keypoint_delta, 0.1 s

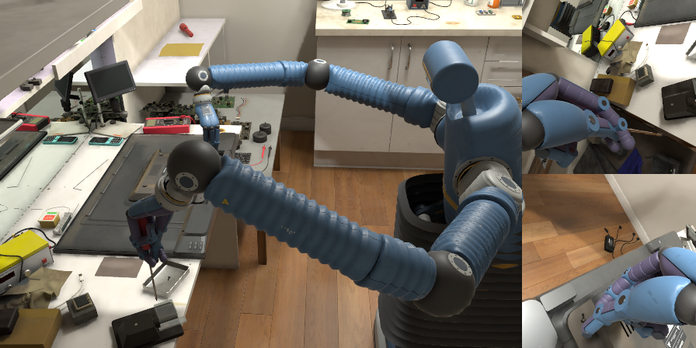R -191 864 1619, -3 100 8, 31 8 -95, 3, tips 16 28 144, 15 58 142, 6 34 81, -9 31 70. L -209 634 753, -7 99 -15, 85 -2 -52, 0, tips 16 -53 142, 24 -36 139, 5 -46 143, -9 -36 58. Camera 952, -1 52 85, 100 3 0

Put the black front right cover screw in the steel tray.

R500501499492499501503500496t499496499i500500500m500501500r500500500 L500500500t501478492i494509495m500521488r500500501
